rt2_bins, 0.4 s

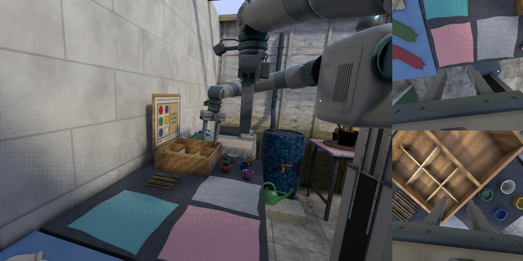R 546 -304 154, 7 -5 -100, -93 -35 -5, 56. L 481 220 329, 0 0 -100, -27 -96 0, 59. Base. Camera 598 725 409, 2 -98 -19, -100 -3 4

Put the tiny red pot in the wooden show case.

0 104 137 124 120 124 182 128 128 128 128 128 128 128 137 128 128 128
